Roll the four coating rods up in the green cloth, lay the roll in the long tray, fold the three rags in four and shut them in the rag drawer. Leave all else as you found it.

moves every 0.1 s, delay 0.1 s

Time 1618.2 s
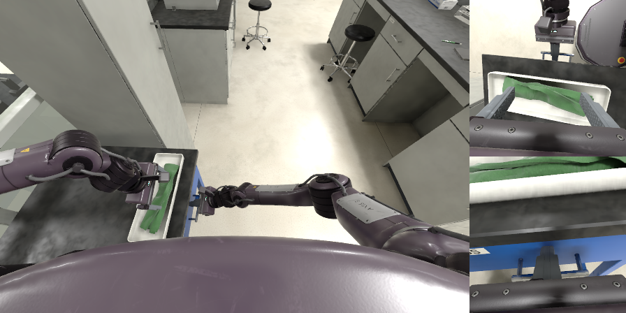C560 R449701306419559504505500600000e559609283 L437645301512597520496521402103e369554250 E500558

R525486498500500500507
R526483498500500499525
R526482497500499496500
R526482496500499493540e524480510
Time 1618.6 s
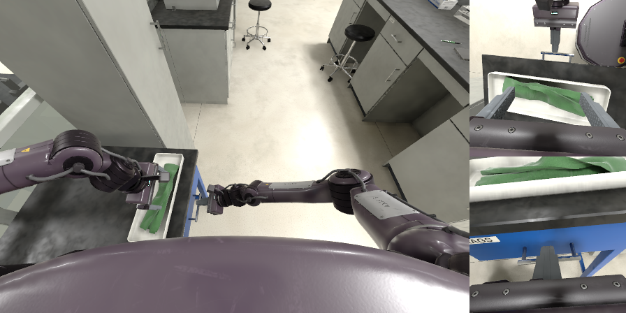C560 R459695305420559504505500600000e571605285 L437645301512597520496521402103e369554251 E500558

R525482496500500492536e522479509
R525481496500500492540e522479507
R525480495499500492540
R525479495499500492540
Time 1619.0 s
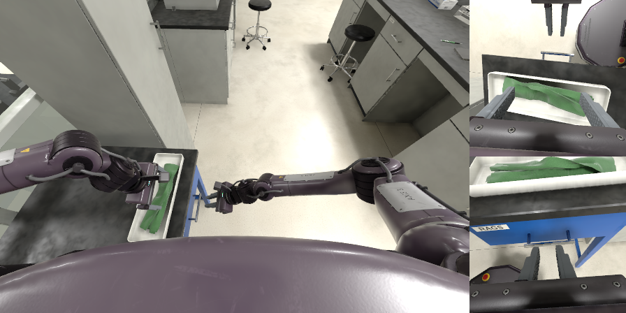C560 R470687304427568504505499600032e582596288 L437645301512597520496521402103e369554250 E500558

R524478495500500492539
R522478494500500492540
R519480494499499493540
R517482495499499494540
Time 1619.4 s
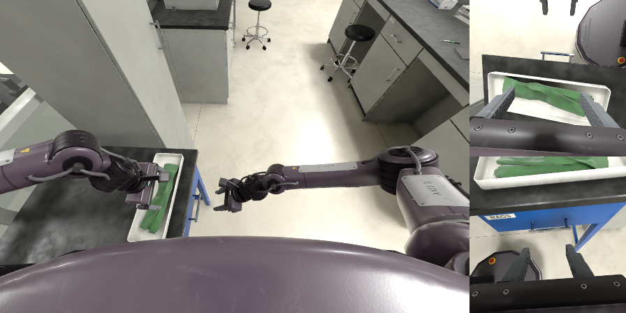C560 R480677302436577504505499600064e590587289 L437645301512597520496521402103e369554250 E500558

R512486497500500496500
R507491498500500498500
hold
R501499498500500499500
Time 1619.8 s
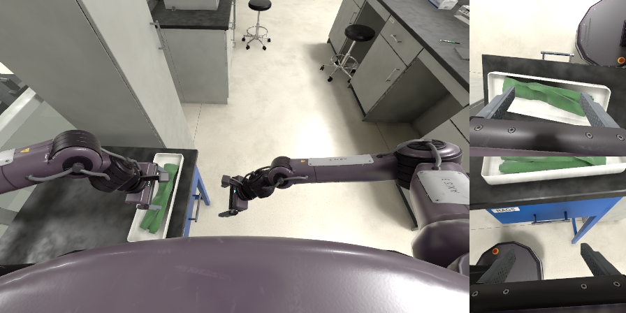C560 R485671301441581503505499600104e594582290 L437645301512597520496521402103e369554250 E500558

hold
hold
hold
hold
R502499499
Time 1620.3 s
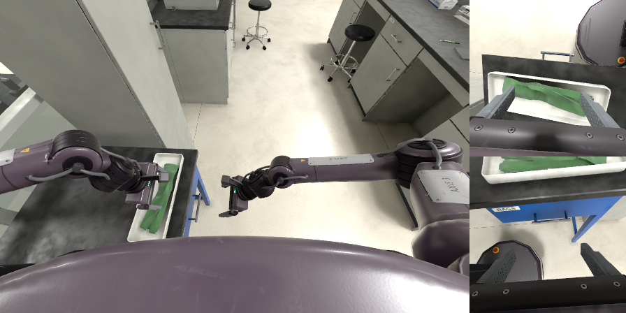C560 R486671301442582503505499600104e594582290 L437645301512597520496521402103e369554250 E500558

hold
hold
R501500499
hold
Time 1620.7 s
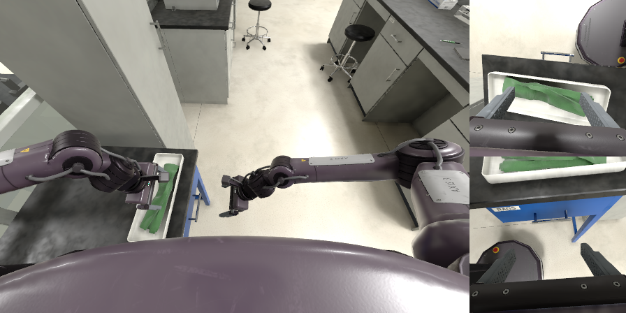C560 R486671301442582503505499600104e594582290 L437645301512597520496521402103e369554250 E500558

hold
hold
hold
hold
